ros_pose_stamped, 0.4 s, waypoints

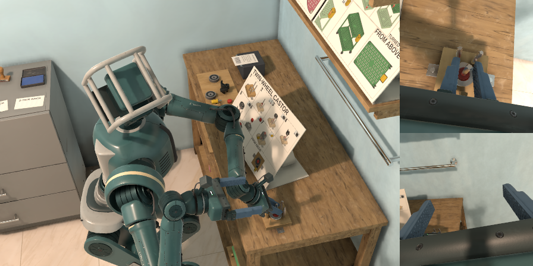R 381 -339 427, 95 25 -17, 27 -95 13, 110. L 507 -99 55, 68 12 -73, 17 -98 0, 22. Base. Camera 294 -1167 1436, -3 73 -68, 100 -1 -5
right_pose: {position: {x: 0.3808, y: -0.3386, z: 0.4274}, orientation: {x: -0.750, y: -0.147, z: -0.643, w: 0.042}}
right_gripper: {position: 0.1100}
left_pose: {position: {x: 0.5065, y: -0.0994, z: 0.0553}, orientation: {x: -0.926, y: -0.080, z: -0.368, w: 0.034}}
left_gripper: {position: 0.0221}
base: {forward: 0.0000, left: 0.0000, turn_left: 0.000}

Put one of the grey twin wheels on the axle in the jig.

right_pose: {position: {x: 0.3808, y: -0.3387, z: 0.4276}, orientation: {x: -0.750, y: -0.147, z: -0.643, w: 0.042}}
left_pose: {position: {x: 0.5070, y: -0.0987, z: 0.0736}, orientation: {x: -0.926, y: -0.080, z: -0.367, w: 0.033}}
base: {forward: -0.0001, left: -0.0001, turn_left: -0.001}
